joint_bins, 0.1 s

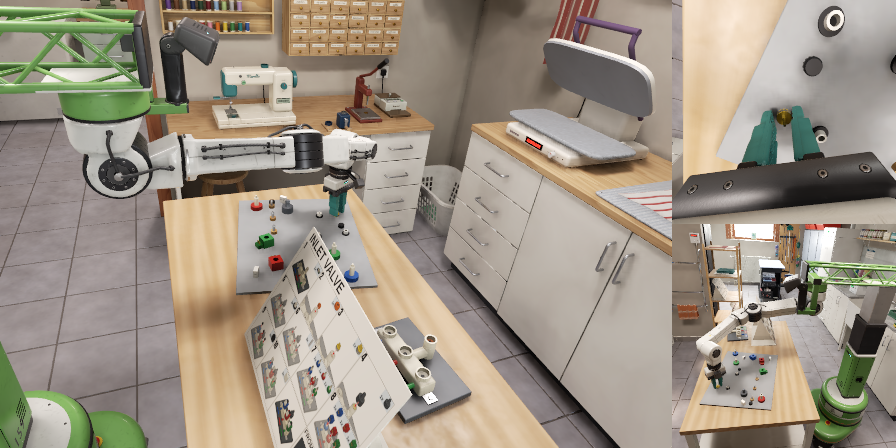R joints -5 88 -114 46 -74 71 106, 880 322 32, 0 0 -100, -84 -55 0, 22. Torso joints 464. Base. Camera 466 -865 769, 28 80 -53, 95 -29 7

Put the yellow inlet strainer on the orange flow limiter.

128 128 128 128 128 128 128 0 128 128 128 128
